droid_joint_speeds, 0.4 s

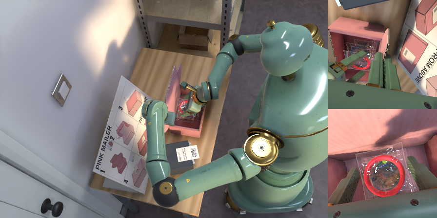R joints 68 7 -81 108 67 -119 -65, 465 58 837, 53 12 -84, 26 -97 2, 81. L joints 103 55 -92 114 122 -89 7, 480 196 931, 6 -25 -97, 98 22 0, 2. Torso joints 254. Base. Camera 87 633 2153, 31 -35 -88, -88 -47 -12

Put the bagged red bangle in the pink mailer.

[-0.05, 0.00, -0.07, -0.11, -0.17, 0.18, -0.08, 0.35, 0.00, 0.00, 0.00, 0.00, 0.00, 0.00, 0.00, 1.00, 0.000, 0.000, 0.000, 0.000]
